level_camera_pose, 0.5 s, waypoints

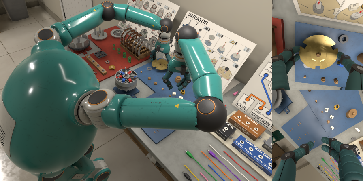R 186 616 645, 0 100 0, 99 0 13, 20, tips 0 -19 145, 12 18 147, -12 18 147. L 167 756 976, 0 100 0, 71 0 -71, 94, tips 0 59 145, 12 -52 147, -12 -52 146. Base. Camera 1644, 3 71 70, 100 -4 0
R546654411500600500599500513020t500500500i500500500m500500500 L542689494500600500571500429094t500500500i500500500m500500500 B500500500

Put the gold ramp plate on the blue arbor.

L541681494500600500571500430079t500490501i500508501m500509501
